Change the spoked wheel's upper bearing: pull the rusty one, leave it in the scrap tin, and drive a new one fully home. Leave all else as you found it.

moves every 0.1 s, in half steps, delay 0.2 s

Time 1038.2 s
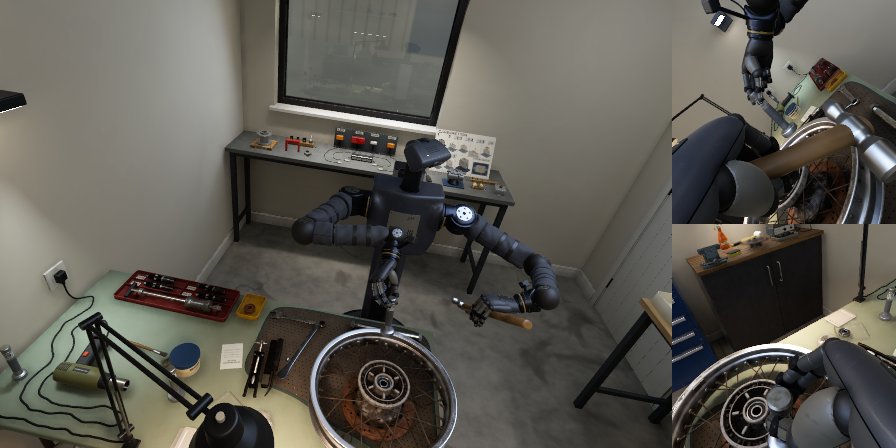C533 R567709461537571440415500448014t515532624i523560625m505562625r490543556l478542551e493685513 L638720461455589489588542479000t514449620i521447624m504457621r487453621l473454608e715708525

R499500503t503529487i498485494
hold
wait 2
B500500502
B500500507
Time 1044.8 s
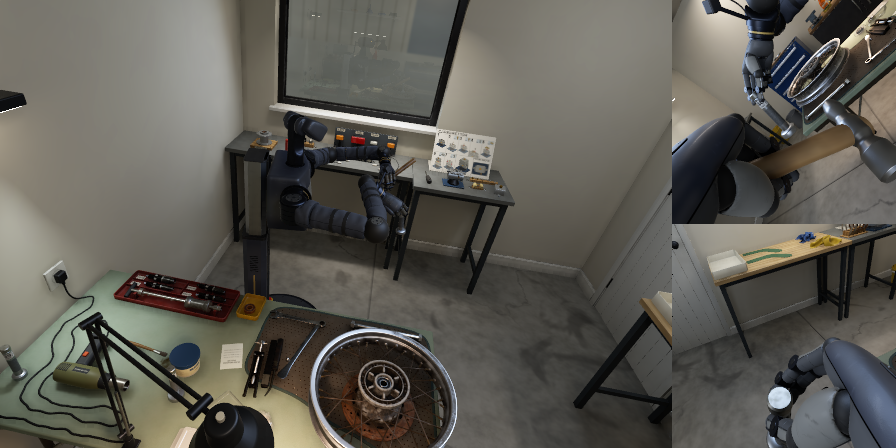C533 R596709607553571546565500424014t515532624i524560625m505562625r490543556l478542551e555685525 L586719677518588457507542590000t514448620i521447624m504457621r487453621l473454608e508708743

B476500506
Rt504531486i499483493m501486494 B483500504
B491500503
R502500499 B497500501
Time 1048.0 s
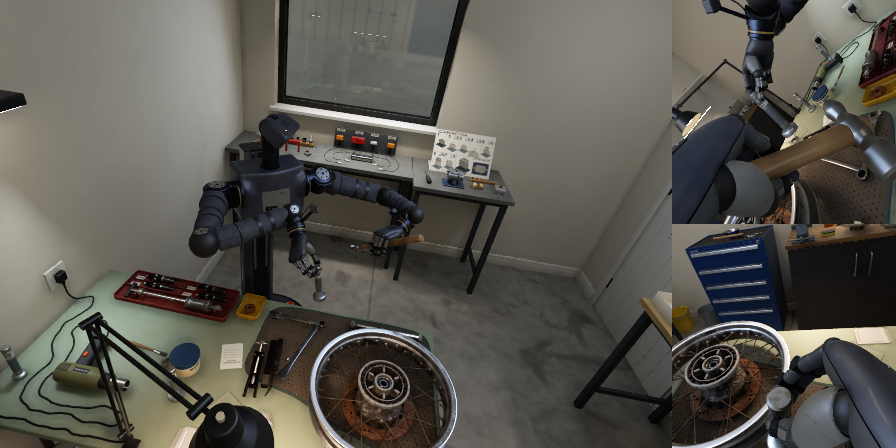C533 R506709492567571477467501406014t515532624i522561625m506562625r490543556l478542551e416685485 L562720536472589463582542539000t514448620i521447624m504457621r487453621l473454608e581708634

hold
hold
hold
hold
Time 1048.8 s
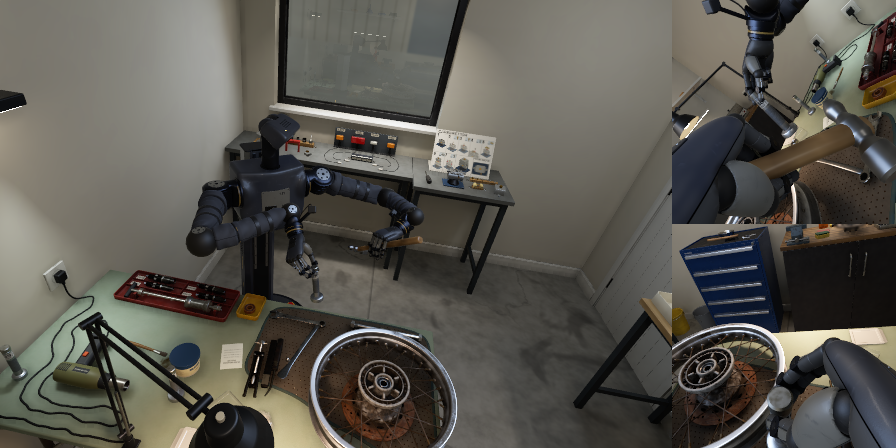C533 R504709491567571476466500406014t514532624i522560625m506562625r490543556l478542551e413685486 L561720535471588463582543538000t514448620i521447624m504457621r487453621l473454608e581708633

R402502446503508501500
R389500440503510501500
R385502439503510503500e374506527
R385504439503510503500e372504538
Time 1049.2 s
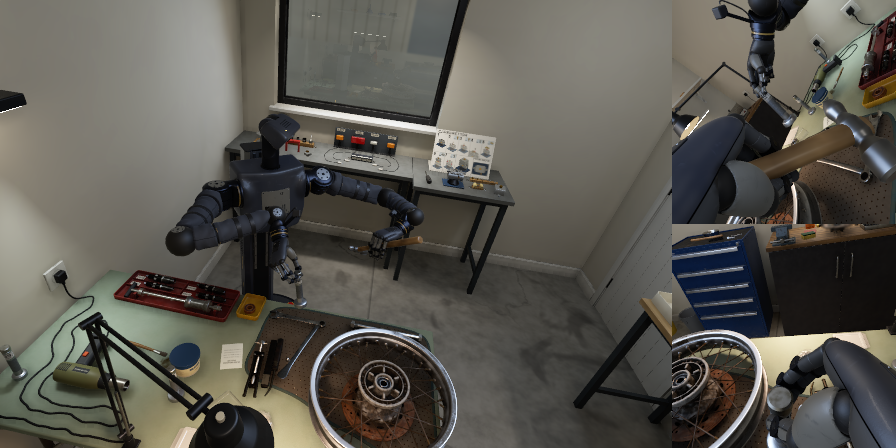C533 R489710482565572474461501408014t514532624i522560625m506562625r490543556l478542551e395686486 L561720535471588463582543538000t514448620i521447624m504457621r487453621l473454608e581708633

R387502438503510503500e379502548
R387502438503510503500
R384502437501510504500
R384504437501510504500
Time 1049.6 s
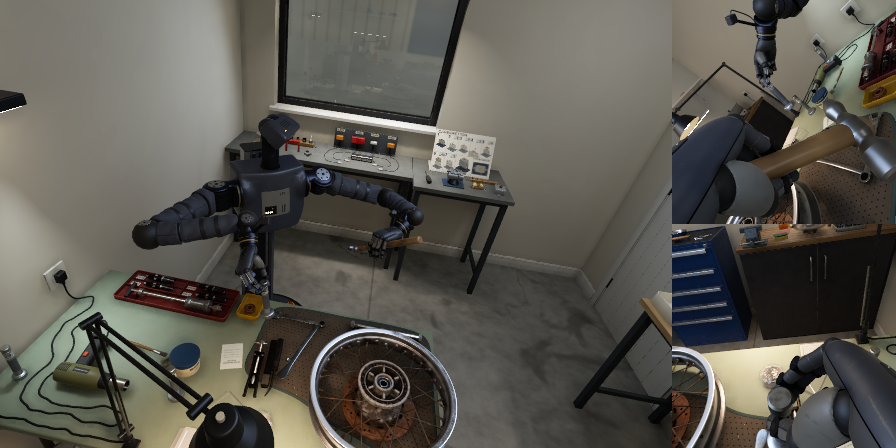C533 R463711468561574471455503411014t514532624i522560625m506562625r490543556l478542551e367688494 L561720535471588463582543538000t514448620i521447624m504457621r487453621l473454608e581708633

R386502437503510503500
R386502437503510501500
R387502438501510502500
R387502438501510504500
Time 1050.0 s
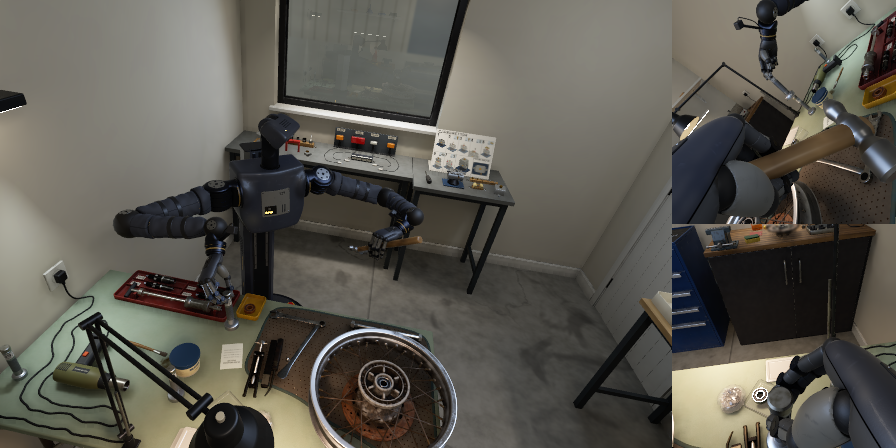C533 R438712453557576469448504415014t514532624i522560625m506562625r490543556l478542551e346689508 L561720535471588463582542538000t514448620i521447624m504457621r487453621l473454608e581708633

R386502437503510503500
R390504435503510503500
R405506430501510502500
R422510423501508502500
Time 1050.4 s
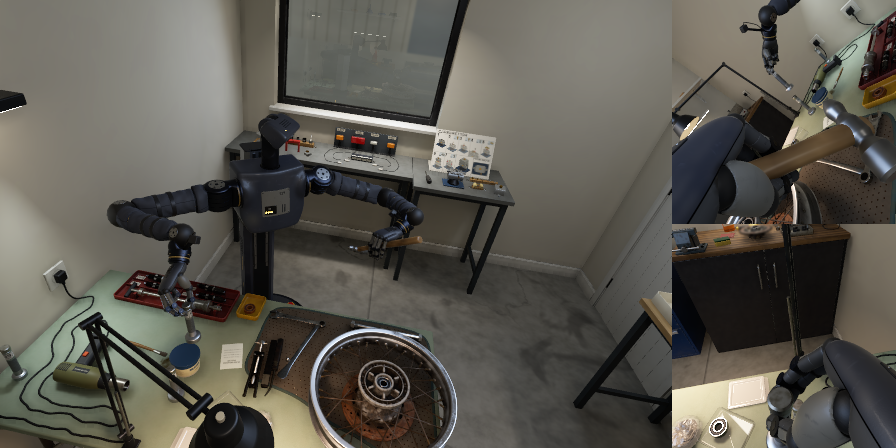C533 R415713441553578466443504418014t514532624i522560625m506562625r490543556l478542551e336689521 L561720535471588463582542538000t514448620i521447624m504457621r487453621l473454608e581708633

R444516415
R463522409
R479534416500502500500
R489542430 L501498502
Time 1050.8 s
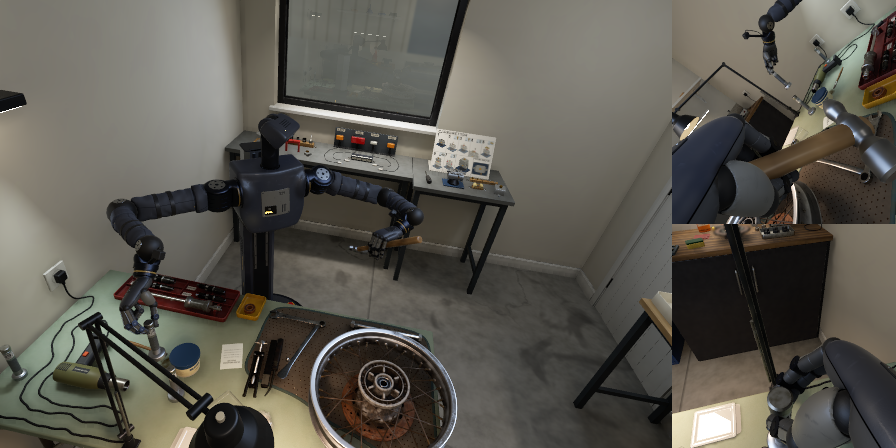C533 R394716421550579465438504422014t514532624i522560625m506562625r490543556l478542551e335689521 L561720535472588463582542538000t514448620i521447624m504457621r487453621l473454608e581708633

R497556453e522506472
R499568473e515506480
R501576489e509508489
R502584499
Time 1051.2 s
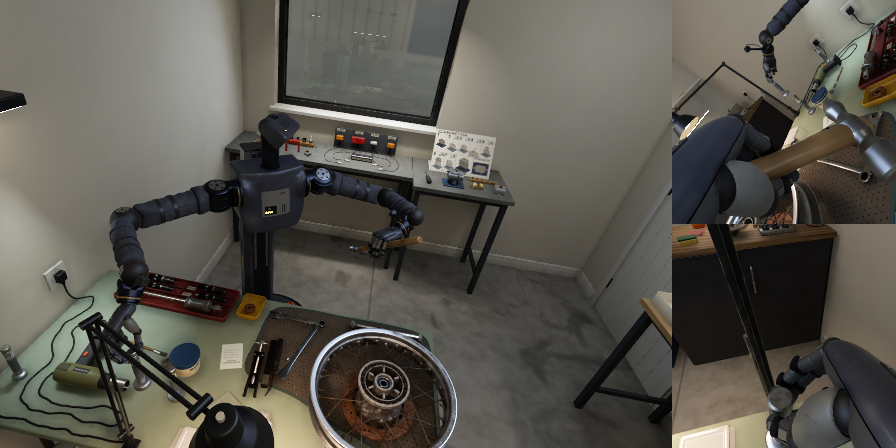C533 R391724407550579465438505422014t514532624i522560625m506562625r490543556l478542551e342691513 L561720535472588463582542538000t514448620i521447624m504457621r487453621l473454608e581708633

R503586503
R501582502
R499572503
R499560503
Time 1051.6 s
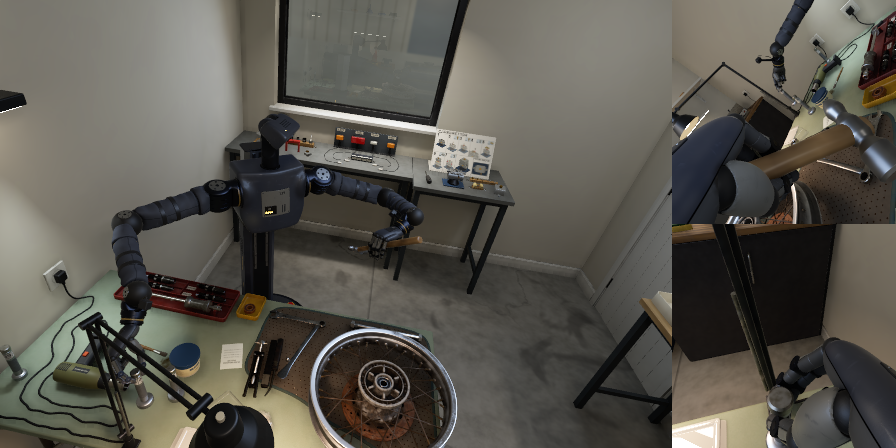C533 R391744404550579464437504422014t514532624i522560625m506562625r490543556l478542551e344694511 L561720535472588463582542538000t514448620i521447624m504457621r487453621l473454608e581708633

R501546502
R501532502
R499522503
R499514503
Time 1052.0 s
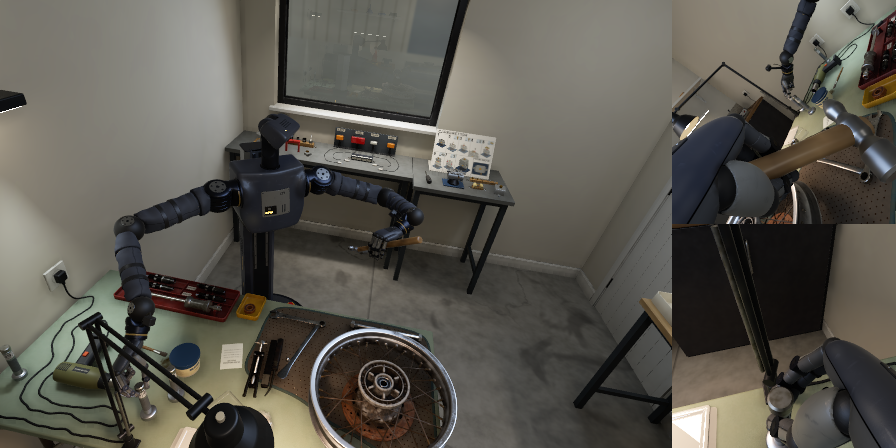C533 R391759404550579464437505422014t514532624i522560625m506562625r490543556l478542551e346697509 L561720535472588463582542538000t514448620i521447624m504457621r487453621l473454608e581708633

R498508501
R498506501
R499506503
Ri498483493m500486494
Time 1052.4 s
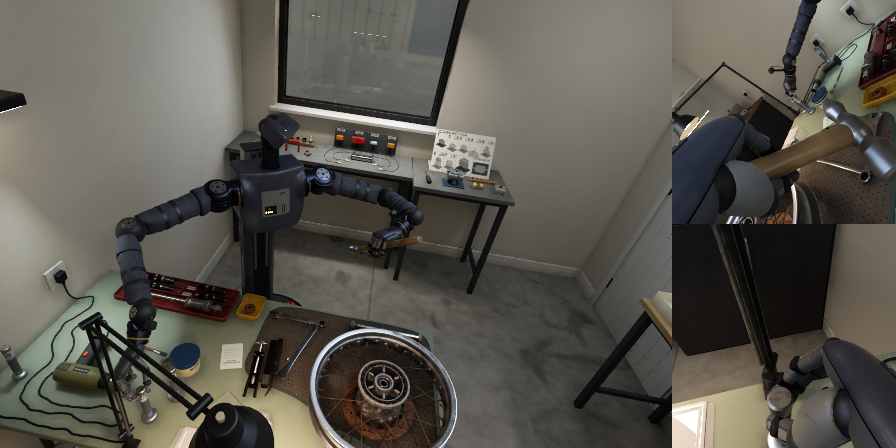C533 R391762404550579464437504422014t514532624i522560625m506562625r490543556l478542551e347698509 L561720535471588463582542538000t514448620i521447624m504457621r487453621l473454608e581708633

R498506501
hold
hold
hold
R496508501t501516495i499491497m500493497
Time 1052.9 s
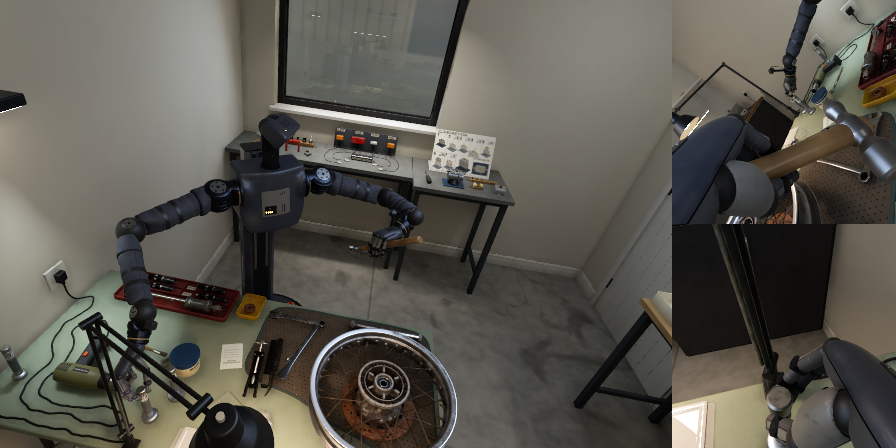C533 R391762404550579464437504422014t515532624i522560625m506562625r490543556l478542551e347699509 L561720535471588463582542538000t514448620i521447624m504457621r487453621l473454608e581708633

Rt499500500i500499500m500499500
Rt500499500i500502500m500502500
Rt499498500i499503500m500503500
Rt500498499i499504500m500504500
Rt500492500i500508500m500508500r500499502l500499501
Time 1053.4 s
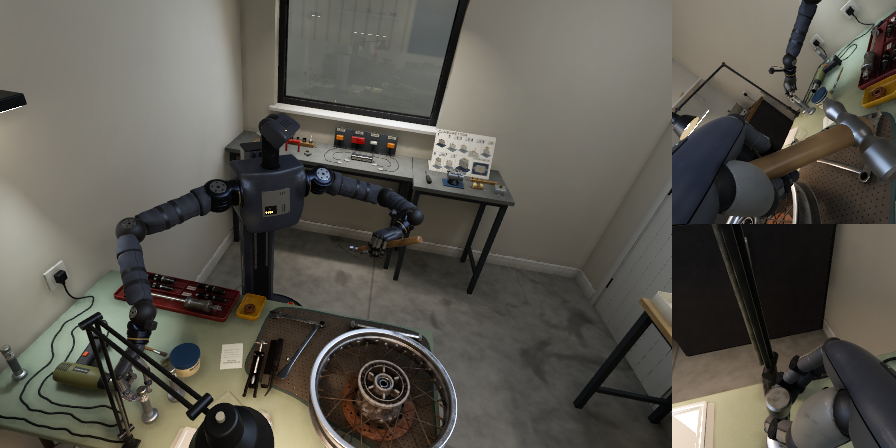C533 R391763404550579464437504422017t515530624i523561625m506562625r490543556l478542551e347699509 L561720535471588463582542538000t514448620i521447624m504457621r487453621l473454608e581708633

Rt500486500i501512500m500511501r500500504l501497503
Rt500487500r500499505l500498505
Rt500494500i501506500m500505500r500497505
Rr500497504l500500502
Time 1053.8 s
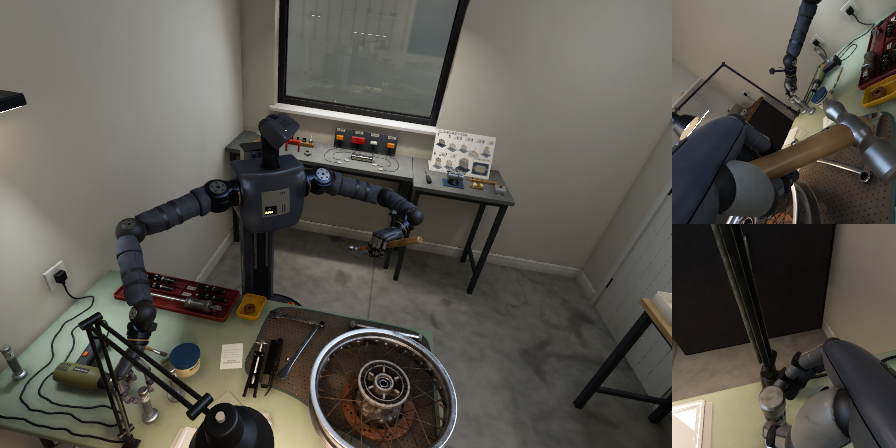C533 R390763404550579464437504422033t515523624i522570625m506571625r490543558l478540552e347699509 L561720535471588463582542538000t514448620i521447624m504457621r487453621l473454608e581708633

Rt500502500r500498503l500501503
Rr500500502
Rr500500502
Rr500500502l501500501
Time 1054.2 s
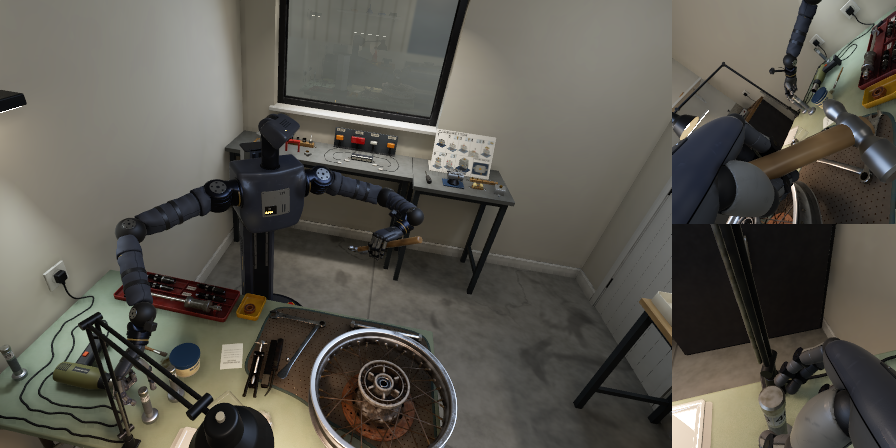C533 R390763404550579464437504422044t515516624i523576625m506576625r490540563l478539556e347699509 L561720535471588463582542538000t514448620i521447624m504457621r487453621l473454608e581708633

R499496503r500500502
R495490504
R488480508l500499501
R482468515 L499500503502504499500
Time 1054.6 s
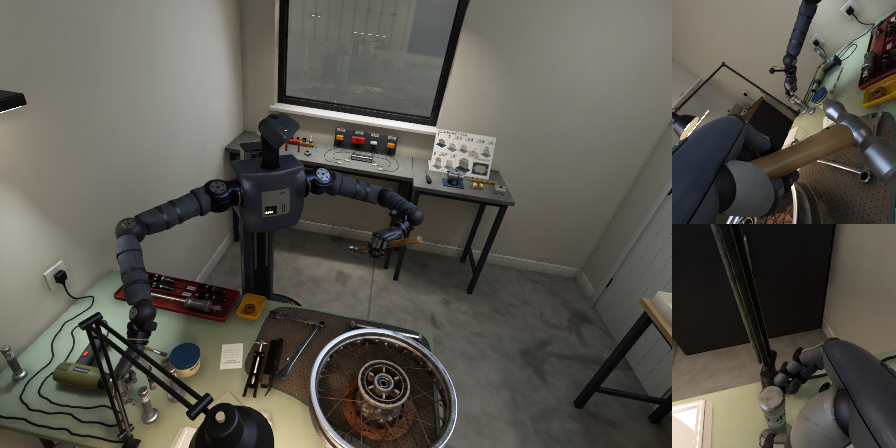C533 R390763405550579464437504422043t515517624i523576625m506576625r490540566l479540559e347699509 L561720535471588463582542538000t514448620i521447624m504457621r487453621l473454608e581708633

R475456521 L499504503503508497500
R473448528 L500506500503510495500
R475440538 L502508499504514494500
R479436551 L501512502506518492500
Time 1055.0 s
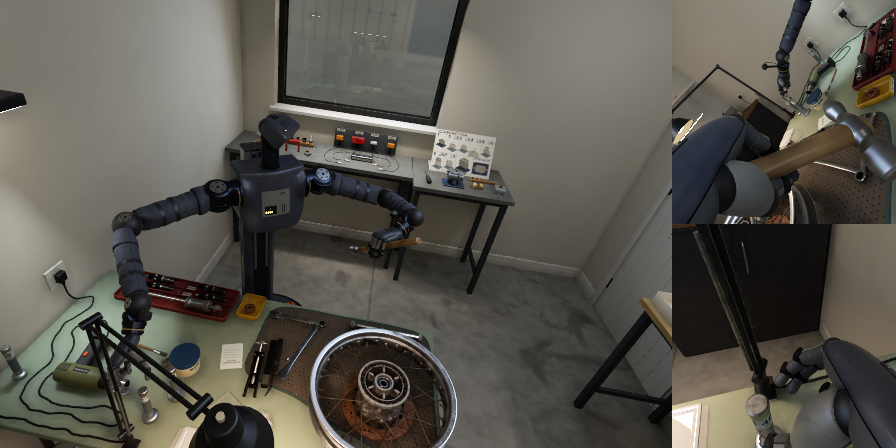C533 R386755408550579464437504422043t515517624i523576625m506576625r490540566l478539559e342696513 L561721535472589465584541535000t514448620i521447624m504457621r487453621l473454608e581708631

R487432563 L501514502506518492500
R495432573 L501514502506518492500
R513440576499496498500e468486555 L501514502505518490500
R537456574499494496500e477494544 L500516500505520490500
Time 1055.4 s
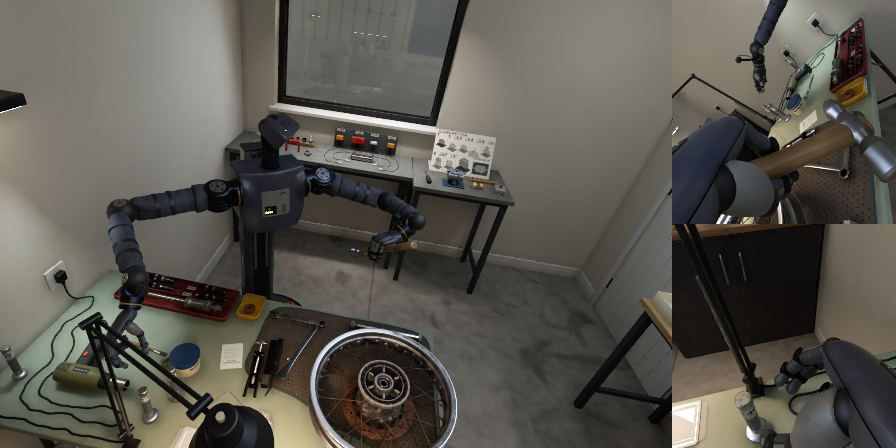C533 R382741420550579464437504422043t515517624i523576625m506576625r490540566l478539559e334690524 L561724535473592471591534525000t514448620i521447624m504458621r487453621l473454608e581709626

R566478567498492494500e489500523 L502514499506520492500
R592496560496490493500 L502516499506518492500
R609506556495490491500 L500514500506518492500
R616510556495490491500 L500514500505520490500
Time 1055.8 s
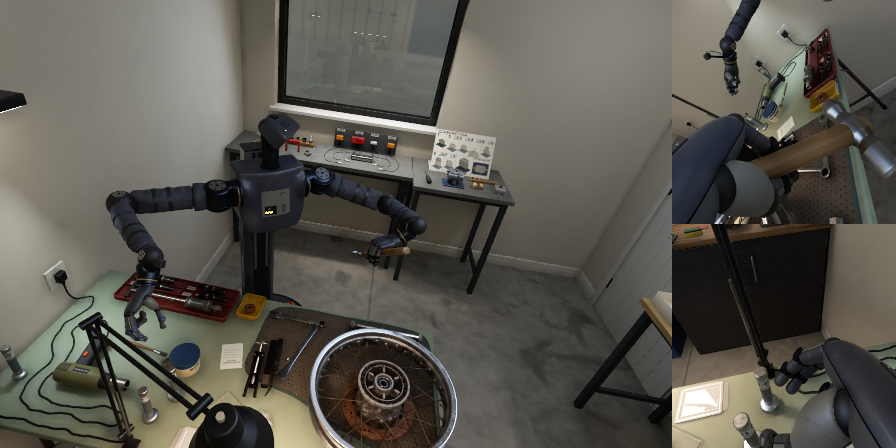C533 R393732436553577465441504420043t515517624i523576625m506576625r490540566l478539559e329688533 L561729536476594478596527511000t514448620i521447624m504458621r487453621l473454608e581710619

R618512558494488489500 L500514500505520490500
R618512558494488489500 L500514500505518490500
R618512556495488491500 L500514500506518492500
R619512555495488491500 L501516502508520491500l500502499
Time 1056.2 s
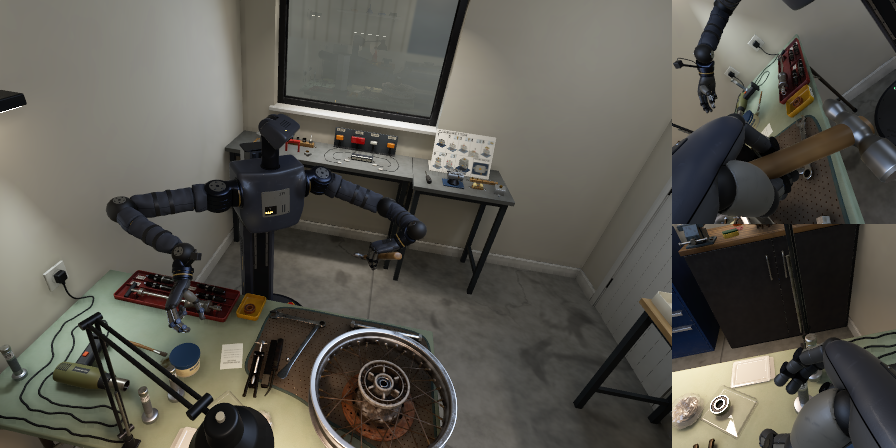C533 R419734449561571466448504415043t515517624i523576625m506576625r490540566l478539559e332690527 L562733536480597483598520498000t515448620i521447624m504458621r487453621l473454608e580710613

R619512555495488491500e563522424 L500516500507520489500
R618512556495488491500 L500514500505518490500e499486477
R618510556494488489500 L498514501506518492500l499501500e500480481
R616512558495488491500 L499514503506520492500e500480481
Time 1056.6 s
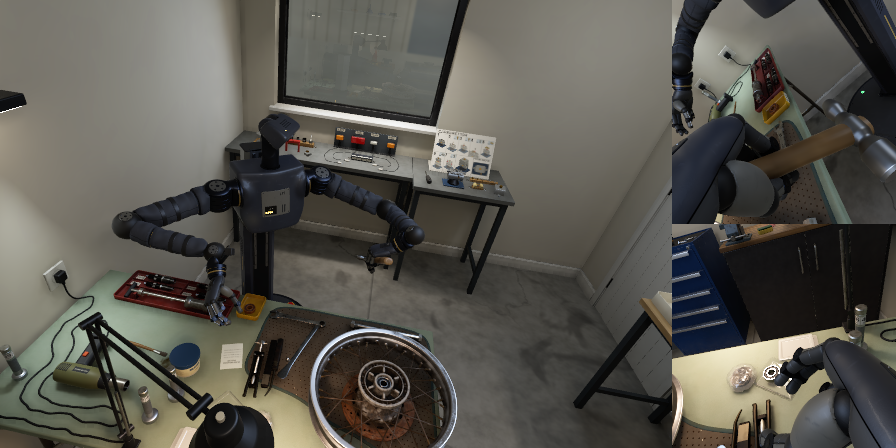C533 R446737461569565469456504410043t515517624i523576625m506576625r490540566l478539559e343695511 L562737536485598490598513484000t515448620i521447625m504458621r487453621l474455607e579710608

R618510558495488491500 L501514502505520490500e500478481
R618512556495490491500 L500514500505518490500e500478481
R618512556493490492500e617570465 L500514500505518490500e500478481
R618512558492488490500e613598490 L498514501505520490500e498478480
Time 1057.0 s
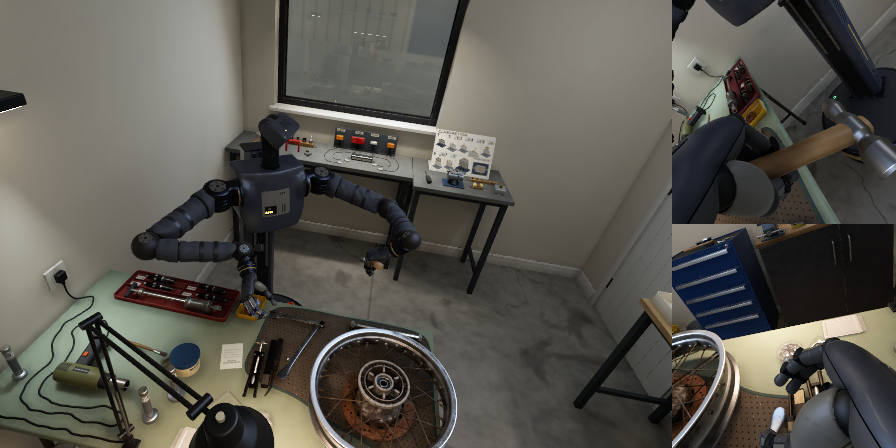C533 R473739474576559473464503407043t515517624i523576625m506576625r490540566l478539559e365703496 L562741536491599494595507470000t515448620i521447625m504458621r487453621l474455607e579706604

R611510554495490491500e605592505 L498512501506518492500e498480482
R595508546496490493500e594566509 L499510503504516492500e497484484
R573506537496492493500e570552515 L501508502504512492500e498488488
R549504526498496494500e545538515 L500504500503508495500e499490490
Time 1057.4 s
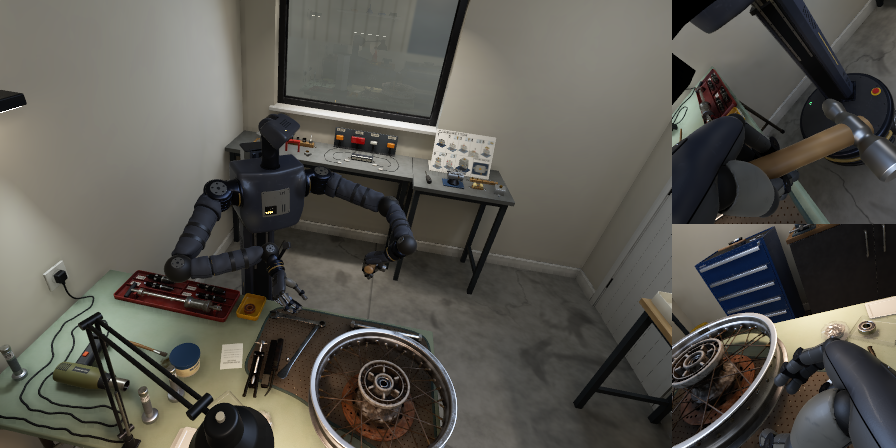C533 R498741486581553476471501404043t515517624i523576625m506576625r490540566l478539559e390721492 L563745536497600498590502457000t515448620i521447625m504458621r487453621l474455607e579702600

R525502513499498496500e524518509 L498500501
R508500504
R501500502 L498496501502500499500
hold
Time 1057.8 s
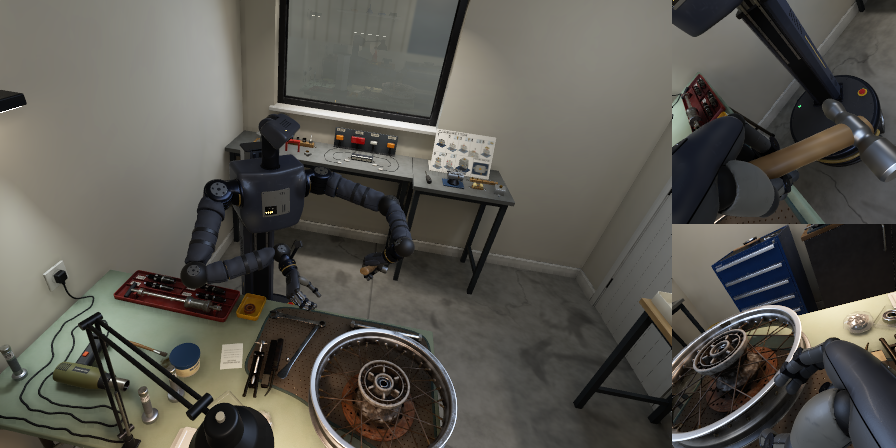C533 R508742490584550478474500403043t515517624i523576625m506576625r490540566l478539559e402729495 L563746536499600499588500452000t515448620i521447625m504458621r487453621l474455607e579700599

R498500501 Ll499501500
hold
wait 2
R497500499
hold
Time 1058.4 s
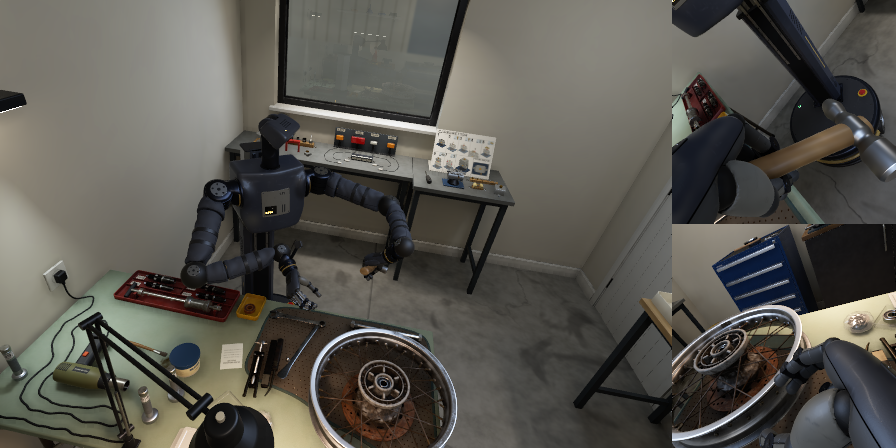C533 R508742490584550478474500403043t515517624i523576625m506576625r490540566l478539559e402729495 L563746536499600499588500452000t515448620i521447625m504458621r487453621l473454608e579700598

hold
hold
Re497516509
Re496542525
Re495558535
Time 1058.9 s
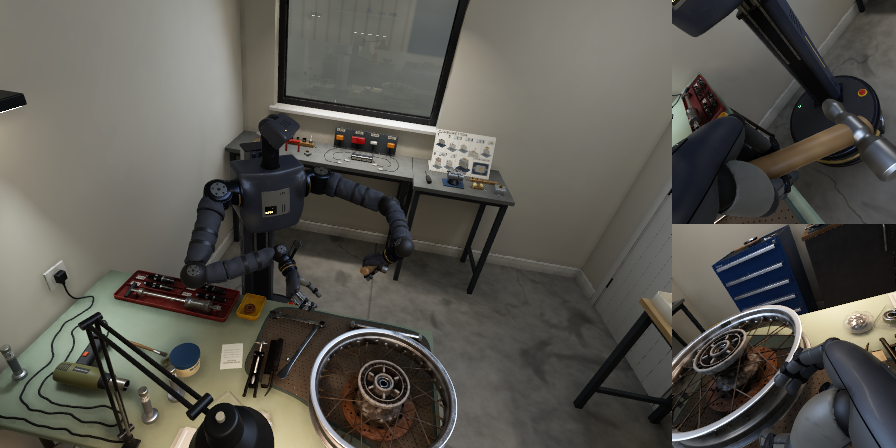C533 R508742490584550478475500403043t515517624i523576625m506576625r490540566l478539559e402729495 L563746536499600499588500452000t515448620i521447625m504458621r487453621l473454608e579700598

Re497564543
R501498502e501562548
Re502560552
Re506560555
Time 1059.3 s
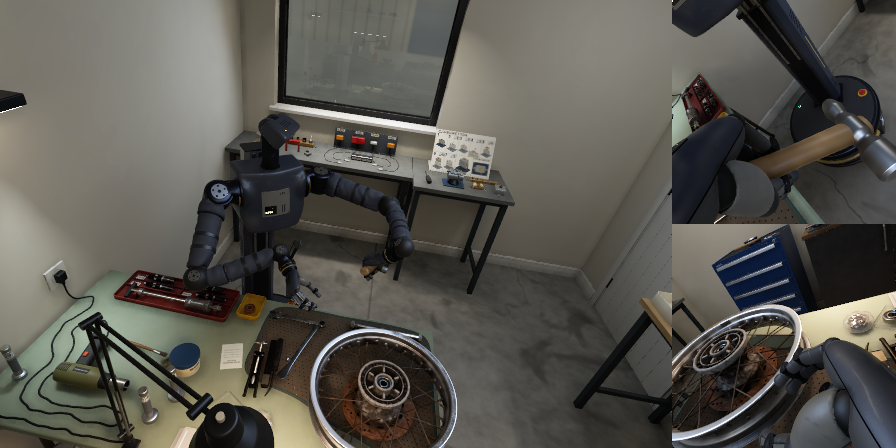C533 R508742490584550478475500403043t515517624i523576625m506576625r490540566l478539559e401740502 L563746536499600499588500452000t515448620i521447625m504458621r487453621l473454608e579700598

Re509558560
Re511550558
R498500501e506530536
Re502510512
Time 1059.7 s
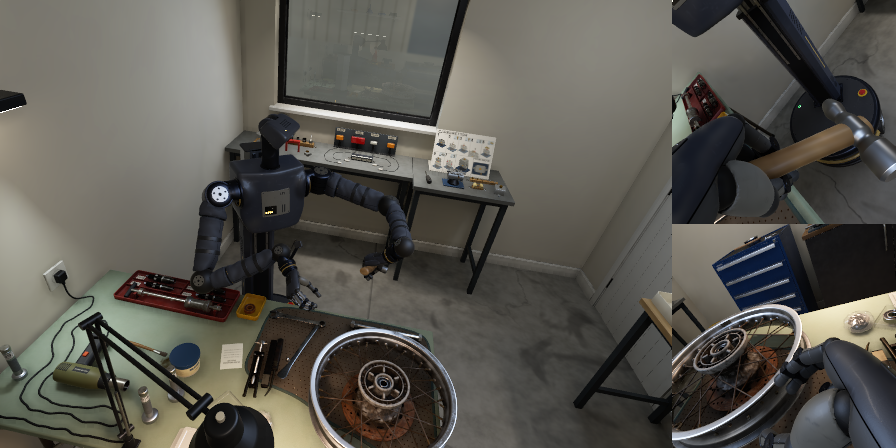C533 R508742490584550478475500403043t515517624i523576625m506576625r490540566l478539559e402753514 L563746536499600499588500452000t515448620i521447625m504458621r487453621l473454608e579700598

hold
hold
hold
B500500499
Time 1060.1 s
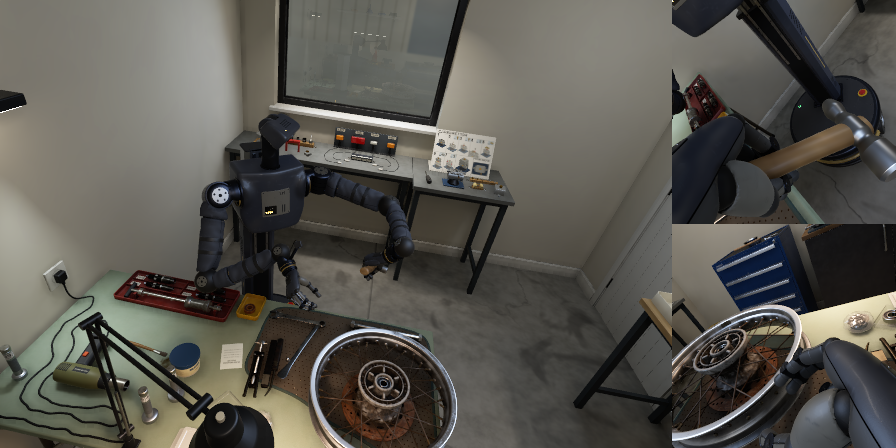C533 R508742490584550478475500403043t515517624i523576625m506576625r490540566l478539559e403757519 L563746536499600499588500452000t515448620i521447625m504458621r487453621l473454608e579700598

B500500495
B500500488
B500500480
B500500473
R496498499 B500500467
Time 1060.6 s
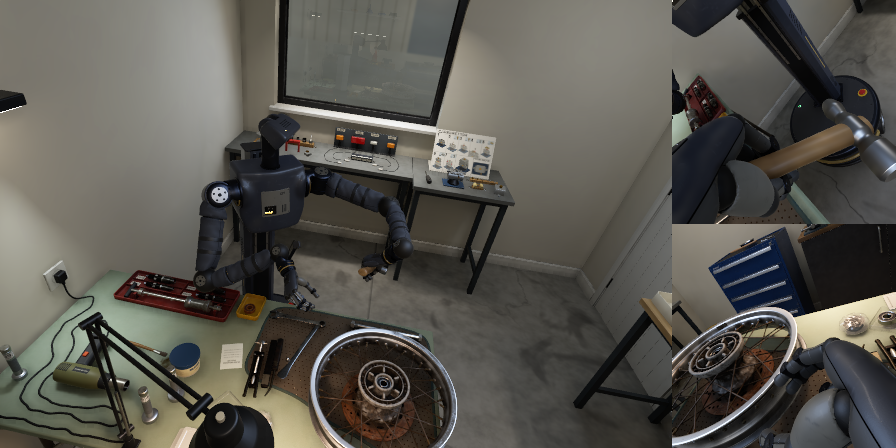C533 R505742489583550476472500404043t515517624i523576625m506576625r490540566l478539559e402757519 L561746534499600499587500450000t515448620i521447625m504458621r487453621l473454608e578700596

B500500460
L497496499 B500500454
B500500448
B500500442
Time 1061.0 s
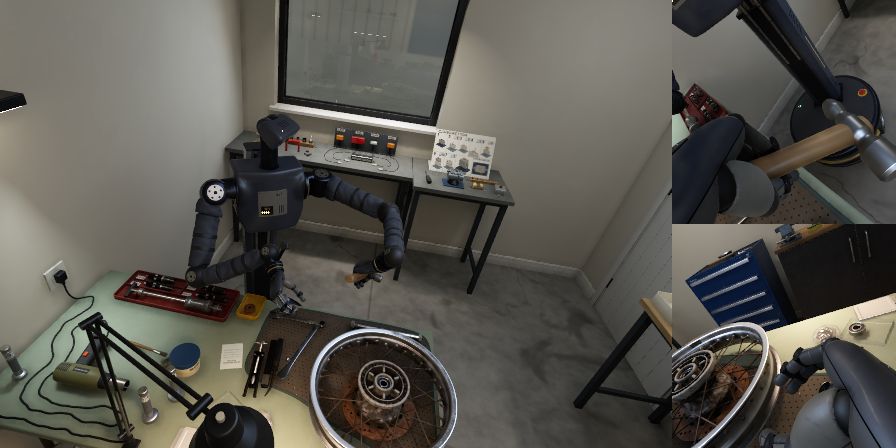C533 R491742483580550467462500408043t515517624i523576625m506576625r490540566l478539559e393756524 L552746521499600499581500441000t515448620i521447625m504458621r487453621l473454608e576700583

B500500437
R496500501 B500500433
L496496501 B500500429
B500500426
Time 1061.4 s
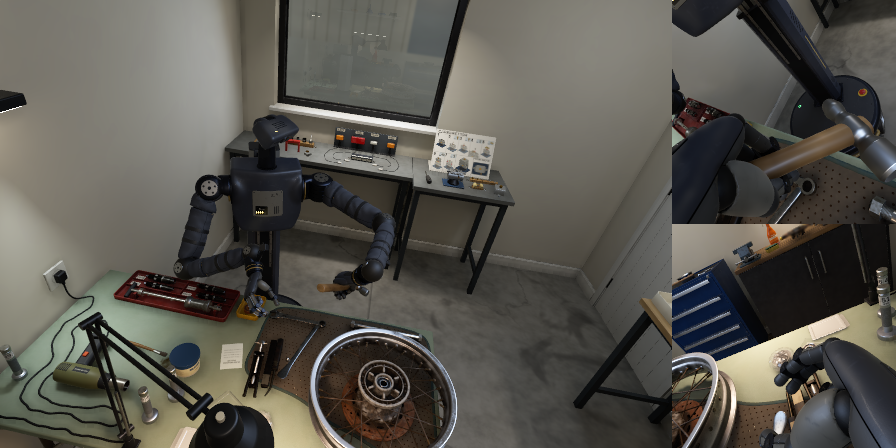C533 R467742476573550453445500416043t515517624i523576625m506576625r490540566l478539559e378756534 L533746502499600499568500427000t515448620i521447625m504458621r487453621l473454608e569700560

B500500423
B500500420
B500500419
B500500418
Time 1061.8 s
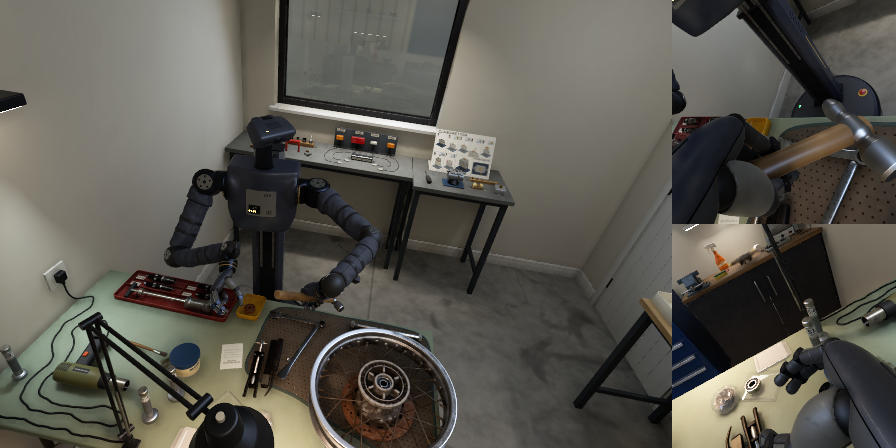C533 R435742474560550437428500431043t515517624i523576625m506576625r490540566l478539559e362756551 L505746485499600500550500413000t515448620i521447625m504458621r487453621l473454608e554700533

B500500418
B500500418
B500500419
B500500421
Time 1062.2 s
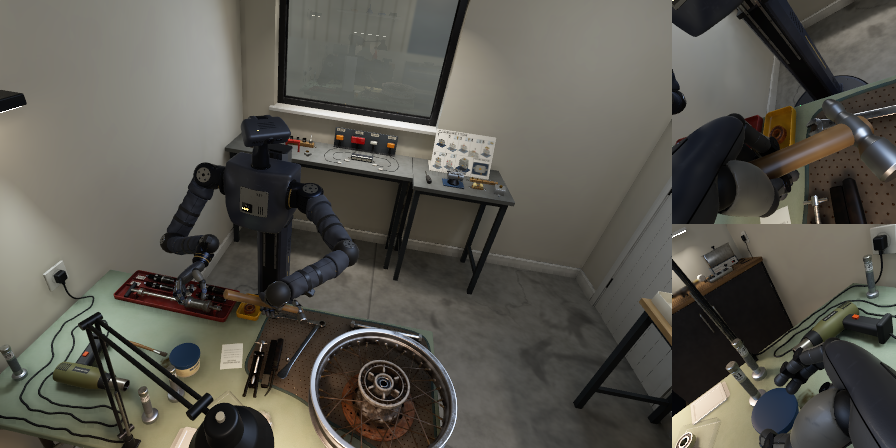C533 R404742480544550426414500449043t515517624i523576625m506576625r490540566l478539559e350756573 L476746474499600500529500404000t515448620i521447625m504458621r487453621l473454608e531700507

B500500423
B500500427
B500500430
B500500435
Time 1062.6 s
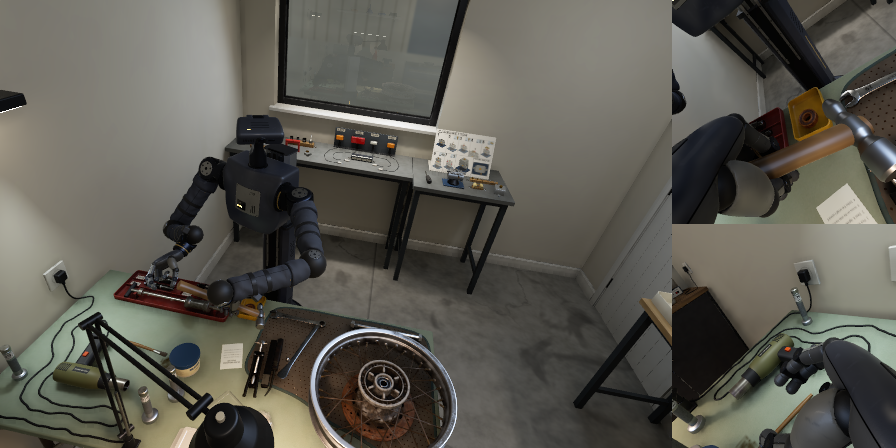C533 R370742495523550416403500474043t515517624i523576625m506576625r490540566l478539559e343756597 L437746470499600500502500400000t515448620i521447625m504458621r487453621l473454608e503700489

B500500439
B500500445
B500500450
L502496499 B500500456
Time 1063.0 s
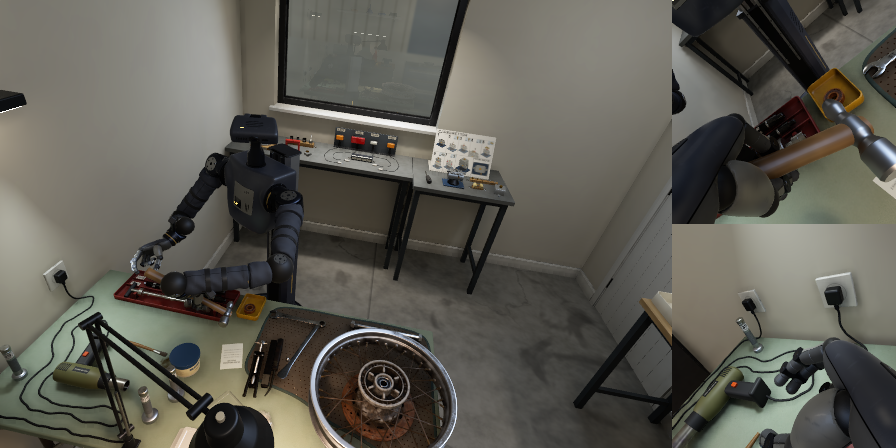C533 R349742512506550414400500494043t515517624i523576625m506576625r490540566l478539559e342756618 L410746474499600500482500402000t515448620i521447625m504458621r487453621l473454608e477700480

R502500499 B500500462
B500500469
L503496501 B500500477
R502498499 B500500484
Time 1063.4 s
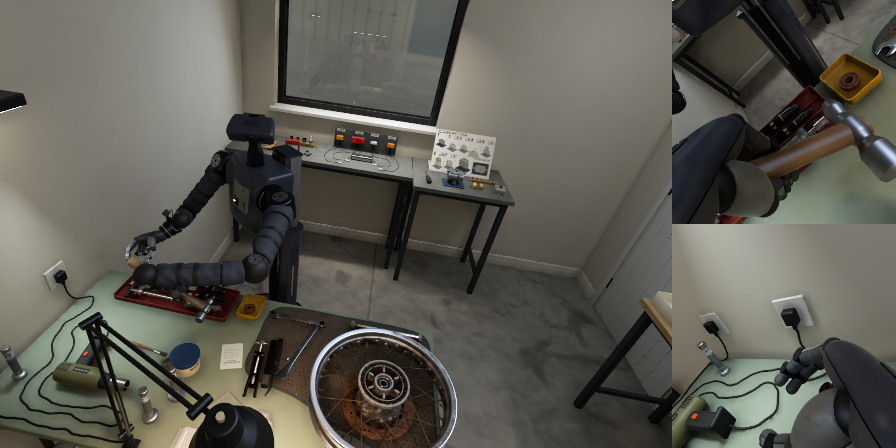C533 R337742525494550414400500507043t515517624i523576625m506576625r490540566l478539559e344757632 L392746480499600500470500405000t515448620i521447625m504458621r487453621l473454608e458700476

L504498501 B500500491
L504498499
hold
hold
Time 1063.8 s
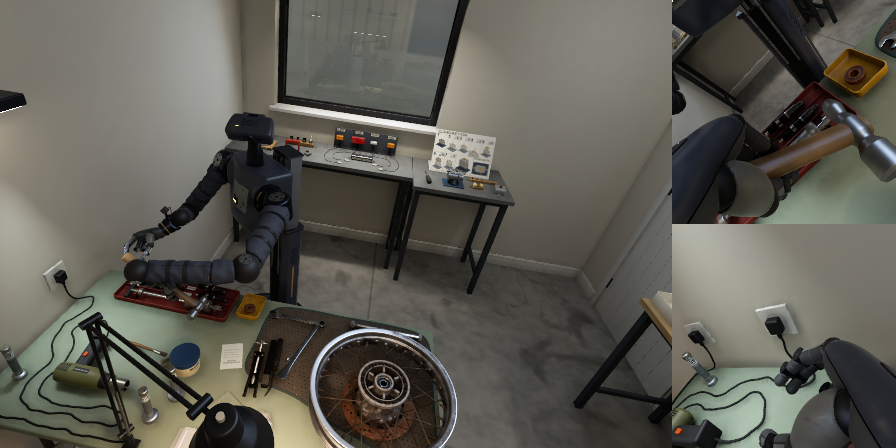C533 R333742530491550414401500511043t515517624i523576625m506576625r490540566l478539559e346757637 L387746482499600500466500406000t515448620i521447625m504458621r487453621l473454608e451700476

hold
L501508502500500500500
L501520502
L499534503
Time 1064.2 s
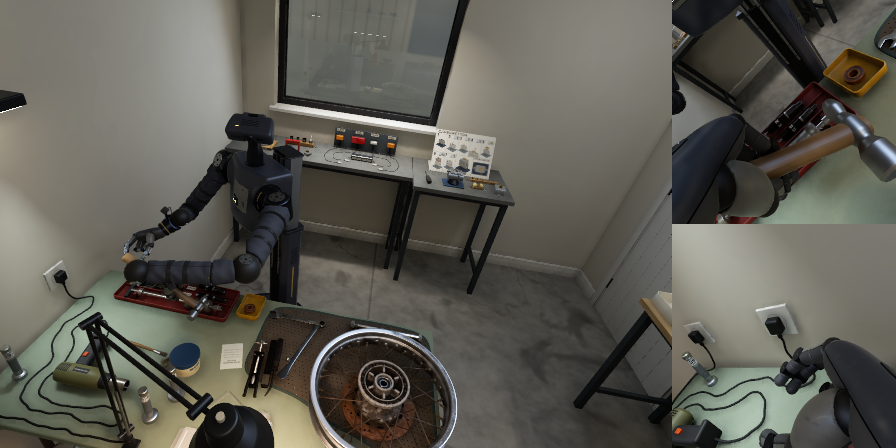C533 R333742529491550414401500511043t515517624i523576625m506576625r490540566l478539559e346757637 L387746482499600500466500406000t515448620i521447625m504458621r487453621l473454608e451700475

L499548503
L499562503
L497572503
L497576503499502498500
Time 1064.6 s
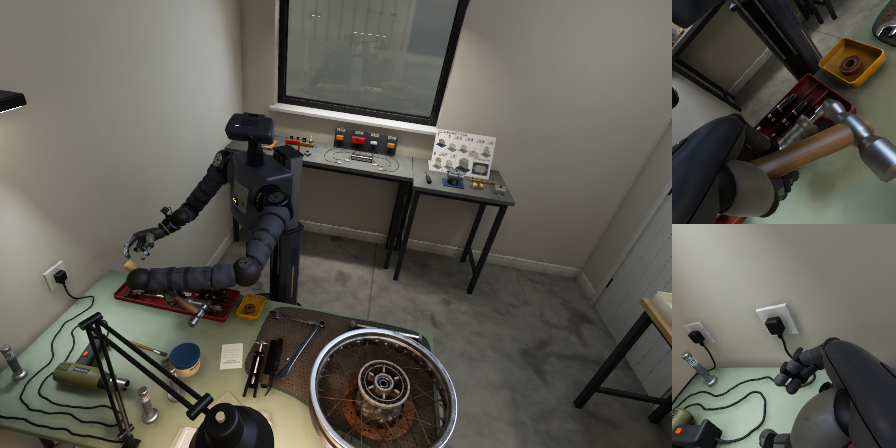C533 R333742529491550414401500511043t515517624i523576625m506576625r490540566l478539559e346757637 L387756482499600501466500406000t515448620i521447625m504458620r487453621l473454608e451704476

L499574503e486524509
L499564503497500499500
L499550503
L501538504
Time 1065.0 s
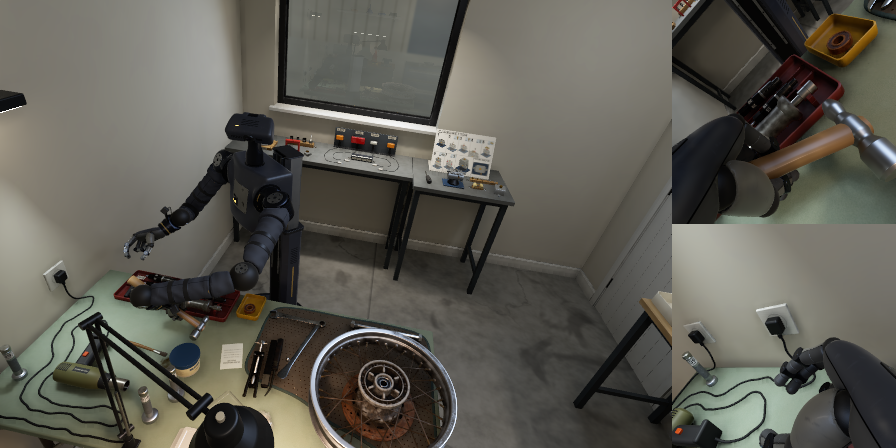C533 R333742529491550414401500511043t515517624i523576625m506576625r490540566l478539559e346757637 L386774482499600501465500406000t515448620i522446625m504458620r487453621l473454608e449710478

L501526502
L501520502
L500518500499500498500
L500516500
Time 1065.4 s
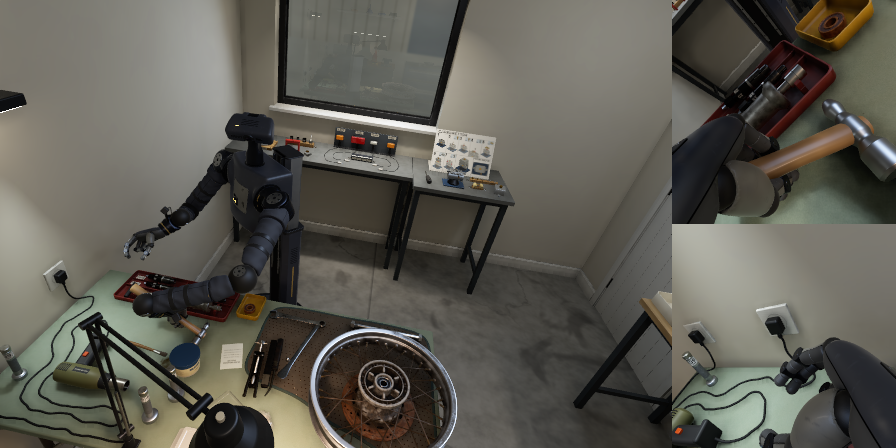C533 R333742529491550414401500511043t515517624i523576625m506576625r490540566l478539559e346756637 L386782483499600500465500406000t515448620i522446625m504458620r487453621l473454608e447715480

L501516502
L501516502
L502514499l500502499
L502508499
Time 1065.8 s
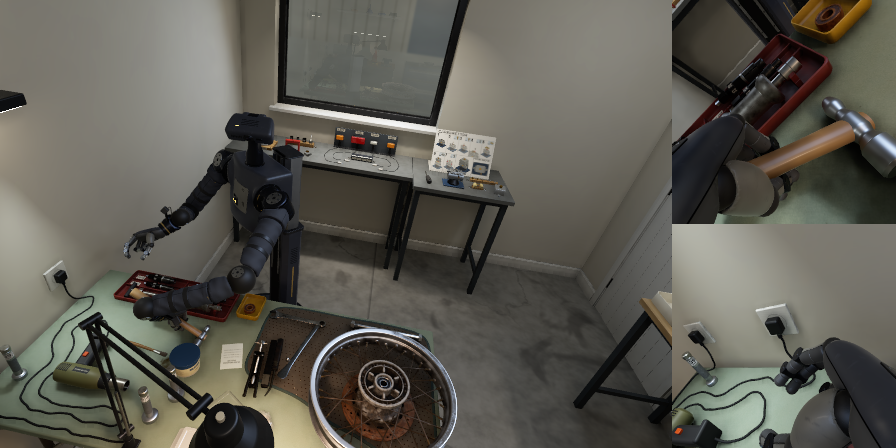C533 R333742529491550414401500511043t515517624i523576625m506576625r490540566l478539559e346756637 L386786483500600500465500406000t515447620i522447624m504458620r487453621l473454608e446717480

L500504500t507480488i497524487m501503498
L500502500t502493497i499509497m500501500l499500500
Lt500501500i500499500m500499500r500499500l499499501
Lt500502500i499499499m500498500r500497500l499498501
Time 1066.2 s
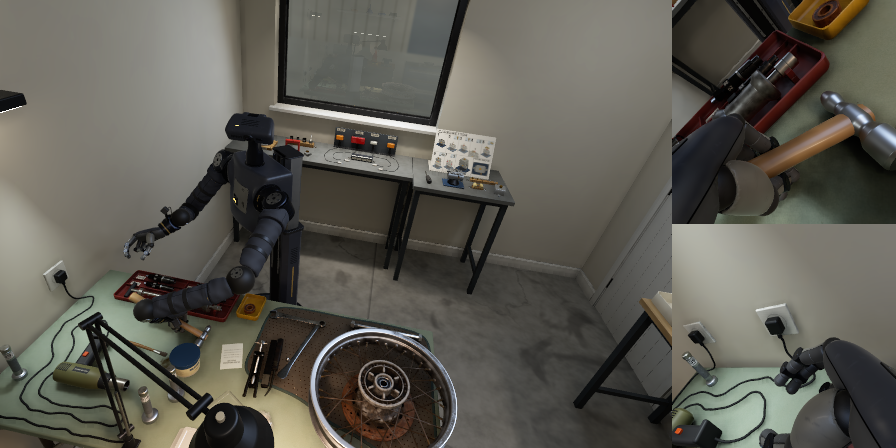C533 R333742529491550414401500511043t515517624i523576625m506576625r490540566l478539559e346756637 L386788483500600500465500406000t515447620i522447625m504458620r487453621l474455607e445718481

Lt500504500i499499499m499496500r500496500l499497500
Lt499505500i499498499m499495500r500495500l500497500
Lt499521504i500490500m498485503r500487500l499479501
Lt499537505i501482500m497474505r498478501l502467500
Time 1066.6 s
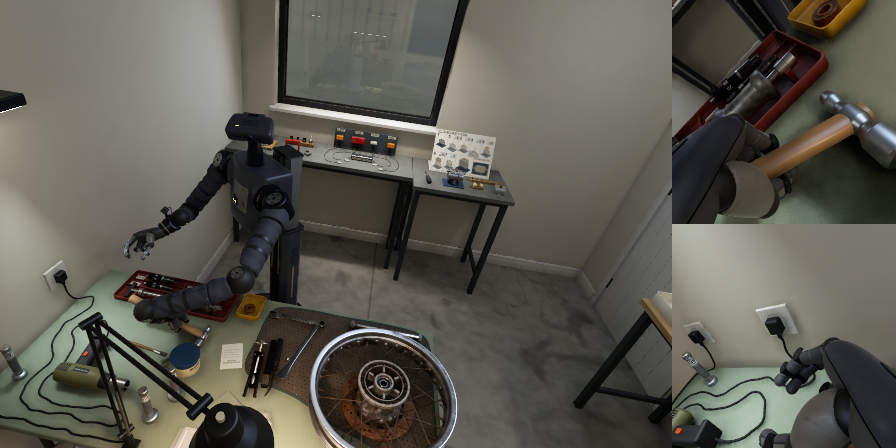C533 R333742529491550414401500511043t515517624i523576625m506576625r490540566l478539559e346756637 L386788483500600500465500406000t515448619i522442625m504456620r487450621l473453608e445718481

Lt499544504i499484501m500472505r500478501l500471500
Lt500527501i499489500m501481502r500487500l502484499
Lt500505500i498497500m503490501r501493500l500497500
Lt500494501l500501501
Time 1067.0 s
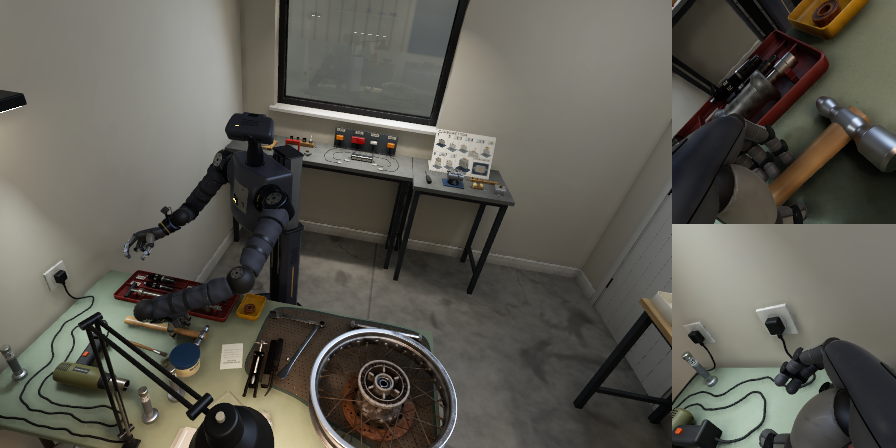C533 R333742529491550414401500511043t515517624i523576625m506576625r490540566l478539559e346756637 L386788483500600500465500406043t515485624i522425626m502430625r486427622l473421608e445718481

Lm501499500r501498500
Lt501496500
hold
Lt500499500
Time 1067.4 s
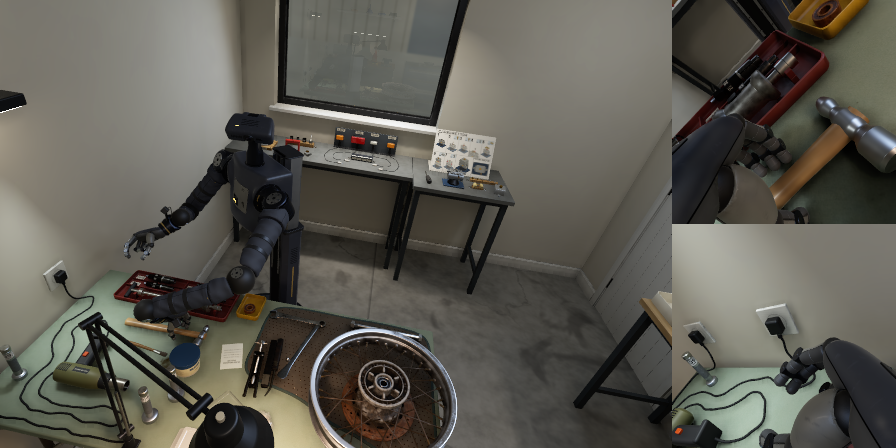C533 R333742529491550414401500511043t515517624i523576625m506576625r490540566l478539559e346756637 L386788483500600500465500406045t515484625i521424625m504424625r488423622l472421609e445718481

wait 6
L498502501
hold
hold
hold
L500494500
